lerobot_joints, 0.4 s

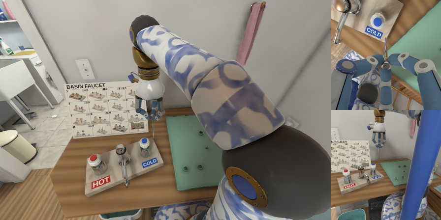R joints -8 -2 15 82 1 100 102, 368 139 274, 0 1 -100, 19 -98 -1, 10, tips 0 -12 146, 12 6 146, -12 7 146. Torso joints 374. Base. Camera 25 139 570, 77 -11 -62, -14 -99 0
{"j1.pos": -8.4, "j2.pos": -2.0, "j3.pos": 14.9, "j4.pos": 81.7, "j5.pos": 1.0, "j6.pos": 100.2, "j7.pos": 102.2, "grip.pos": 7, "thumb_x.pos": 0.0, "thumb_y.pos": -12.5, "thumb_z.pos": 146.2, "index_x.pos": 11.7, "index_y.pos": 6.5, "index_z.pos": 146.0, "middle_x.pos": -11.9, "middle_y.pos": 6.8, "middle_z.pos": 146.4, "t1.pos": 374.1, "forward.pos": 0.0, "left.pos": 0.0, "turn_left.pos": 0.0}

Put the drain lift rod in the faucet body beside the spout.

{"j1.pos": -19.3, "j2.pos": 13.0, "j3.pos": 22.8, "j4.pos": 63.3, "j5.pos": -4.5, "j6.pos": 103.9, "j7.pos": 115.5, "grip.pos": 0, "thumb_x.pos": 0.0, "thumb_y.pos": -4.6, "thumb_z.pos": 142.4, "index_x.pos": 1.3, "index_y.pos": 1.2, "index_z.pos": 140.7, "middle_x.pos": -1.5, "middle_y.pos": 0.4, "middle_z.pos": 140.3, "t1.pos": 374.1, "forward.pos": -0.2, "left.pos": 0.1, "turn_left.pos": 0.0}
